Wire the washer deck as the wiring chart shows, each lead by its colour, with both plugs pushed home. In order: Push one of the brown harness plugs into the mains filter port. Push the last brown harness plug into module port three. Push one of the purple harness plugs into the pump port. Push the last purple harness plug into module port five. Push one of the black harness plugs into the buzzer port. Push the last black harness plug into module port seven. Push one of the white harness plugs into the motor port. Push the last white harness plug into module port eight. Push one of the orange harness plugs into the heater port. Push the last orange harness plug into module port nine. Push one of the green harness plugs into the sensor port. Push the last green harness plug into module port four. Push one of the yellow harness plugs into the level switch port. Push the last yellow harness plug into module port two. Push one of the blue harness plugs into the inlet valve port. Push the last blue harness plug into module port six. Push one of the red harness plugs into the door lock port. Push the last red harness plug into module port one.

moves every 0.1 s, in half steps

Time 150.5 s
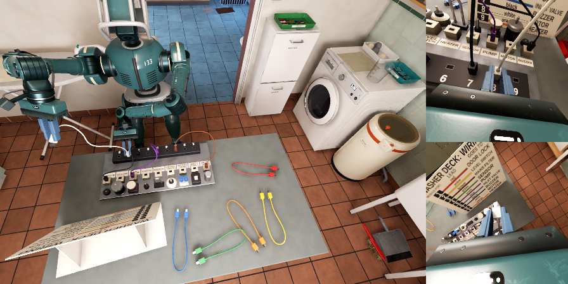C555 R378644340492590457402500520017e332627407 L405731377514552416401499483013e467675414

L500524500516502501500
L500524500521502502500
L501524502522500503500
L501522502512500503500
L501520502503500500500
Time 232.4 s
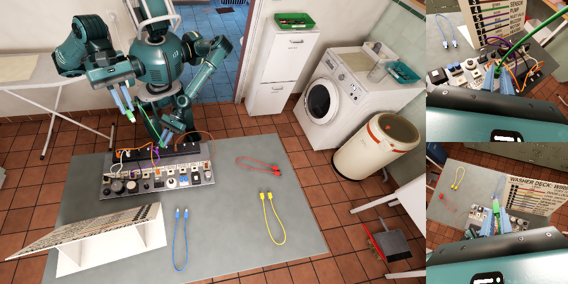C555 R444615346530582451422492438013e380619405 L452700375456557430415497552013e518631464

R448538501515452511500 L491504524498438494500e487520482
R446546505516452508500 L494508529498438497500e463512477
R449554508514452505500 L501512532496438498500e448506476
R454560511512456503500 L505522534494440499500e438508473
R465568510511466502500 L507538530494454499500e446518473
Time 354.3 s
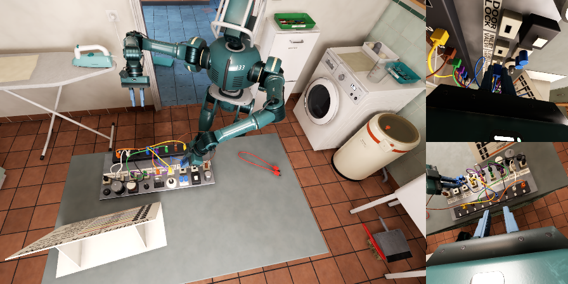C555 R425675410502584445400500496028e406655508 L475722362443582491516500401017e574656393

hold
L502514499
L502526499
L500528500
L500522500
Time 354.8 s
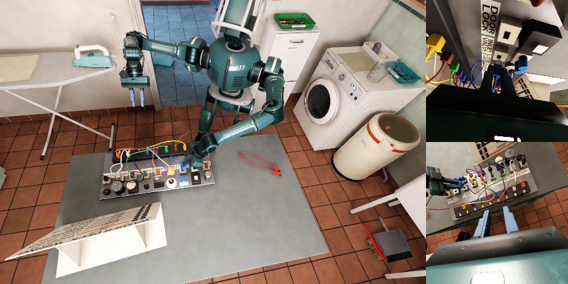C555 R425675410502584445400500496028e406655508 L476726362443582491516500401017e574658393

L500518500
L500516500
L500514500
L500514500
hold
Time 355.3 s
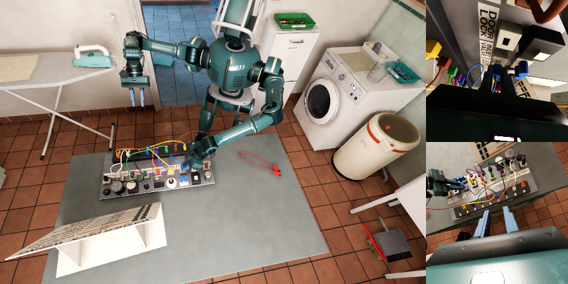C555 R425674410502583445400500496028e406655508 L475730362443582491516500401017e573660392

hold
L500506500
hold
L500508500
L500514500
L500520500
L502526499
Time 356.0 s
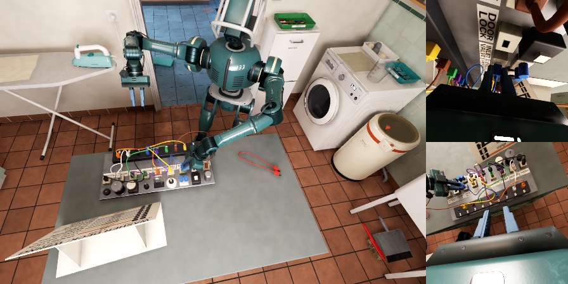C555 R425674410502583445400500496028e406655508 L475731362442581491516500401017e573661392

L502532499
hold
hold
hold
L500516500
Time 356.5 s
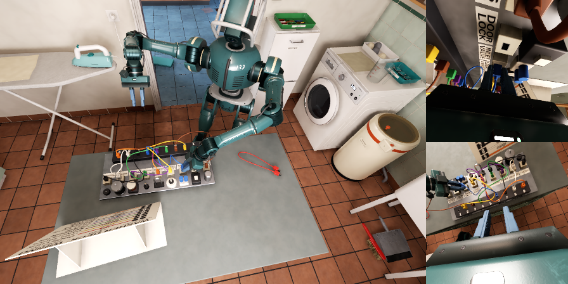C555 R425674410502583445400500496028e406655508 L475732362442581491516500401017e573662392

L500510500
L502504499
L503498500
L503496500
hold
hold
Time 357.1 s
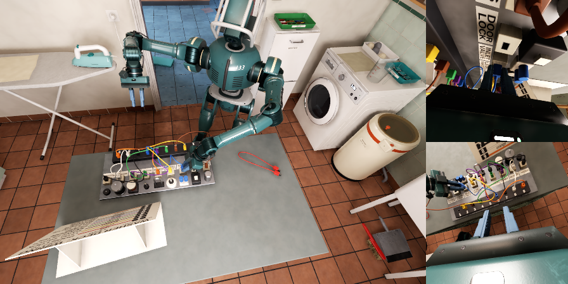C555 R425675410502584445400500496028e406655508 L475732362443582491516500401017e573661392

L503496500500498500510
L503496500500498500509
hold
hold
hold
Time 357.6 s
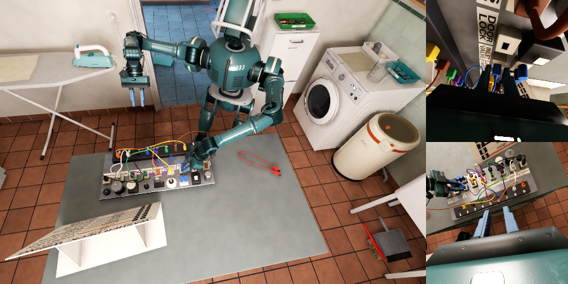C555 R425675410502584445400500496028e406655508 L476732362443582490517500401026e573660392

L501492502
L506482501
L510464500
L513444501
L510428503
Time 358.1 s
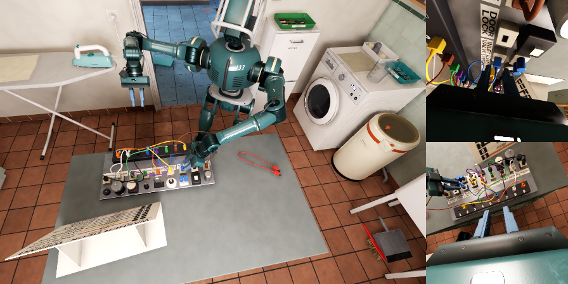C555 R425675410502584445400500496028e406655508 L478724362443582490517500401026e576656393

L506416501
L503412500
L500414500
L498430501
L500452500
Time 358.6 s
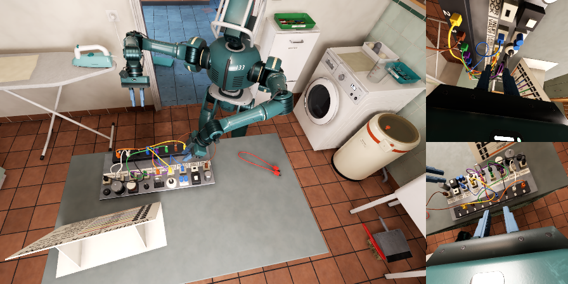C555 R425675410502584445400500496028e406655508 L479702363443582490516500401026e579645395

L500474500
hold
hold
hold
B498501498
B490505490
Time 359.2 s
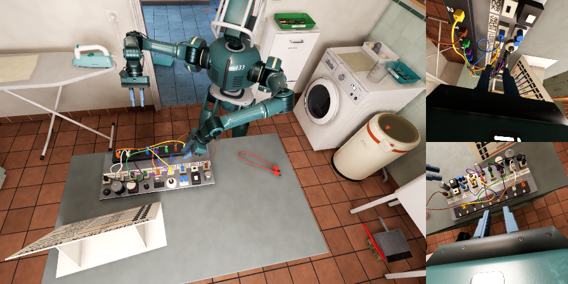C555 R425675410502584445400500497028e406655508 L478699363443582491516500401026e579644395

B478511478
B465518466
B455524457
B449527451
B448528449
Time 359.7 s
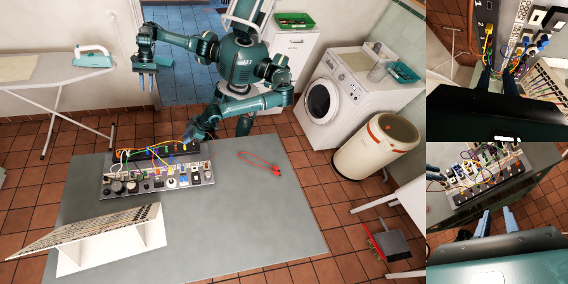C555 R429675435496584445400500508028e425655539 L477699383443582497505500400026e582644405

B451527451
B457524457
B466518466
B478511478
B492505491
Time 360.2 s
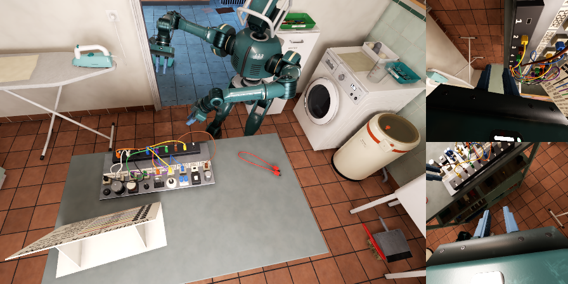C555 R442674471487583446403500523028e450655571 L481699411443582506489500401026e586644415

hold
hold
hold
hold
hold
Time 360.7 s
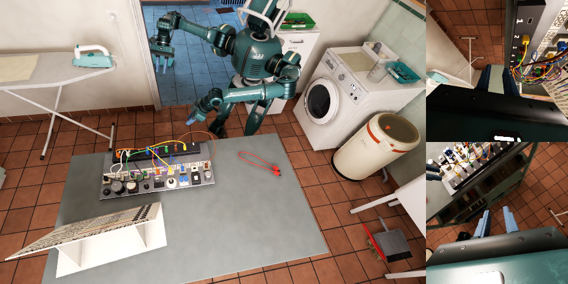C555 R442675472487583447403500524028e450655571 L480699412443582506489500401026e586644415

hold
L522500496498506494514
L548502495498512487500
L582504487493520478500
L607508481489528468500
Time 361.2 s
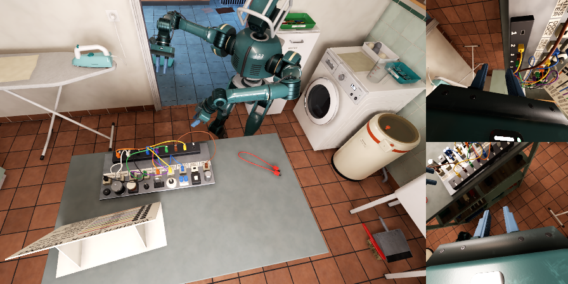C555 R442675472487584447403500524028e450655571 L490699410451587509480499402040e592643413

L621516476487532462500
L624526473485534459500
L621542469480534455500
L617552464475532452500
L613560462472526451500
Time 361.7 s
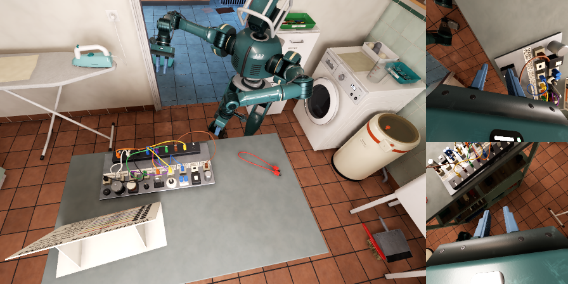C555 R442675472487584447403500524028e450655571 L522708402489599502451496413040e602639412

L612562460470522452500
L611560458470518452500
L614554459470514455500e515520489
L615548460468512456500e526538481
L615544460469510458500e535554477
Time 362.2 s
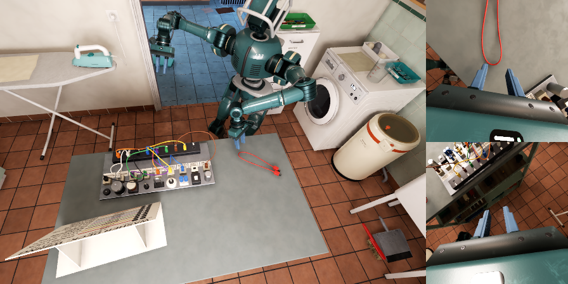C555 R442675472487584447403500524028e450655571 L549722392524594476437497423040e607642410

L615540460468508459500e539556479
L616536462469508461500e540550483
L616532465470508462500e539540489
L608526468470506465500e538538492
L584520476475504473500e528534494
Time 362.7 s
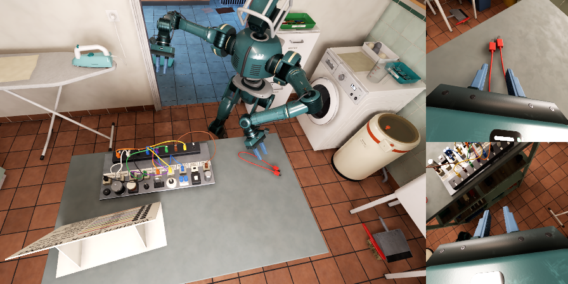C555 R442675472487583447403500524028e450655571 L580731382551569449430499429040e618655406

L557514483484504482500e518524497
L528506492493502490500e512514499
hold
hold
hold
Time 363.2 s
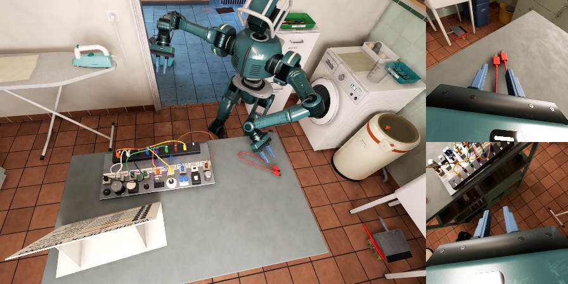C555 R442675472487584447403500524028e450656571 L591734379557558441428500430040e621658405

L510518490500500500486e509518498
L517534480e520534497
L522536479e519532499
L517530483e517526500
L518522487e516524501
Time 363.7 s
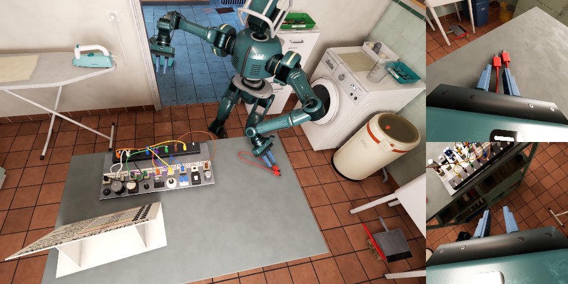C555 R442675472487584447403500524028e450656571 L594740375557558441428500430026e624665405

L519516486e521518502
L521508485
L522502486
L519504489
L515508489
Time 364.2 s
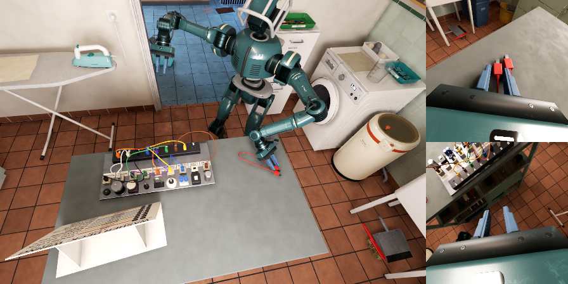C555 R442675472487583447403500524028e450656571 L599742371557558441428500430026e629667406

hold
hold
hold
L511506495
L514502495
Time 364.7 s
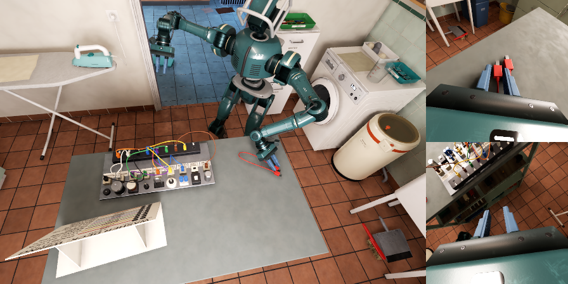C555 R442675472487583447403500524028e450656571 L601742371557557441428500430026e630667406

hold
L504502499500500500500
hold
hold
hold
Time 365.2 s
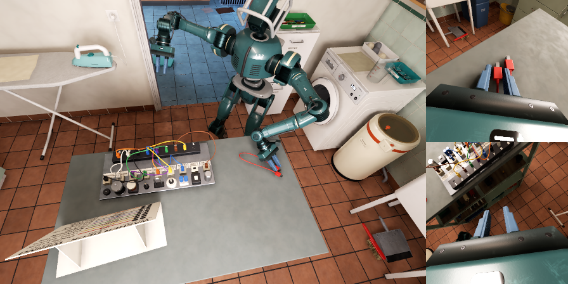C555 R442675472487584447403500524028e450656571 L602742370557557441428500430026e631667406

L500502500500500500474
hold
hold
hold
hold
hold
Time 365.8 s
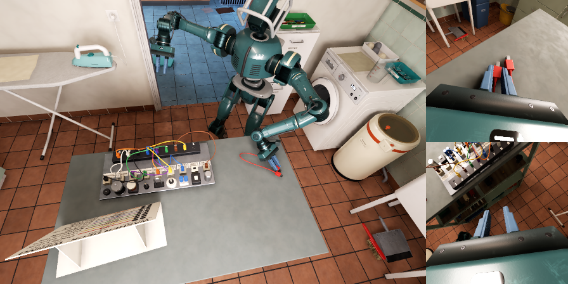C555 R442675472487583447403500524028e450656571 L602742370557557441428500430017e631667406

L499488498
R503500498 L498474497
R521504485498496501500 L490452493503502500500
R546510469497490502514 L479434488506506501500
R577518446494482505500 L467424479508510504500
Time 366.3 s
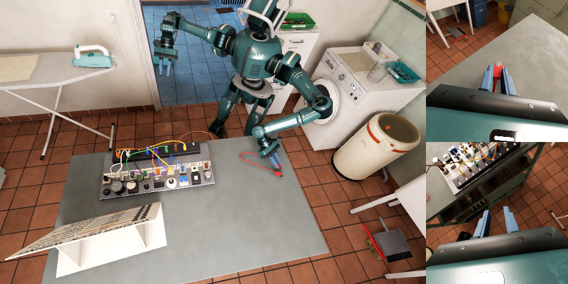C555 R449676467488582445402499519034e450655569 L599731368555559441426501433017e634663407

R602524430491476504500 L459422475511514505500e505456506
R615526423488472504500 L456420473510516503500
R618528421487470502500e493486433 L457418475510516503500
R621528421483468497500e497490428 L462416478509516506500
R623530425481464494500e498502427 L465414483509516506500
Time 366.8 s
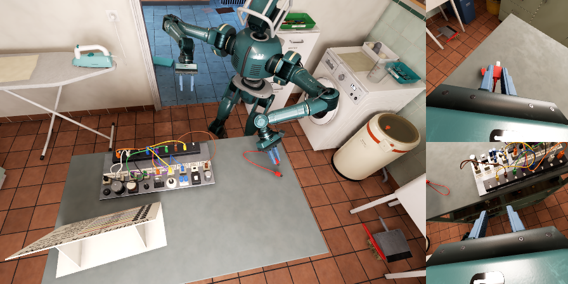C555 R480683446504575434400498492042e448652552 L588709362543567440417504445017e635652409

R624532429481464491500e500512423 L472414488509516506500
R625534431480464490500e506518414 L472412493508516507500
R625536431482466489500e509522411 L475414496509518508500
R625538433483470490500 L476414498510518507500
R622540436484476492500 L476418498509518506500
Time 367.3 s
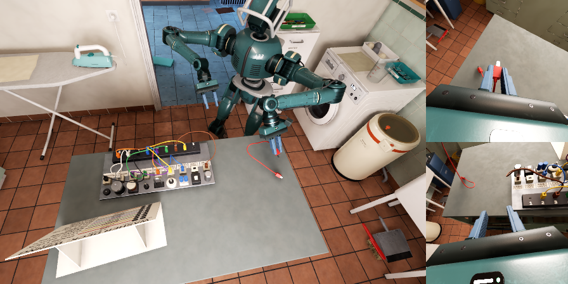C555 R513693427531562428407502462042e450657528 L580685361529575440409503459017e638644412

R622542436486480491500 L474420499508518507500
R621544439487482492500 L473422500508520507500
R619544440486484495500e554552401 L472424498509520506500
R612542443488488497500e558554413 L467426502508520504500
R597538449489492498500e558554427 L462428508508520504500
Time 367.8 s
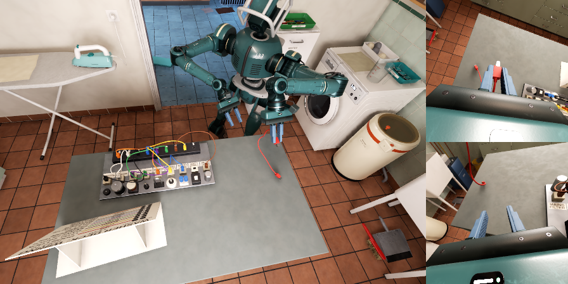C555 R545705411544553427414501449042e462670502 L572665361514581442403501477017e636637414

R564526466492496499500e541540455 L448432523505522504500
R533514481e524518475 L439438535501520502500
R512510489497500500500 L446450532500514500500
R503514490 L465466520500510500500
R503520490 L484480509
